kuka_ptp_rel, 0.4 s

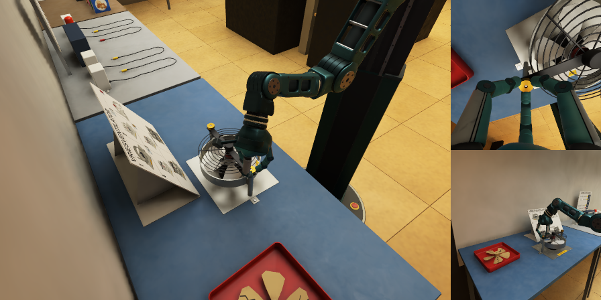R joints 27 21 88 23 -77 145, 518 -178 133, 0 0 -100, -99 -16 0, 19, tips 0 -18 152, 16 9 152, -15 9 152. Torso joints 841. Base. Camera 958 26 717, -58 -38 -72, -52 86 -4

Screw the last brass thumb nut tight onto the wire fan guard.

PTP_REL {A1 -0.91, A2 -0.34, A3 0.64, A4 -4.12, A5 1.43, A6 6.53}
GRIP(21.0)
SET_thumb({thumb_x 0.0, thumb_y -11.1, thumb_z 4.9})
SET_index({index_x 15.0, index_y 8.5, index_z 7.2})
SET_middle({middle_x -15.3, middle_y 8.5, middle_z 7.9})
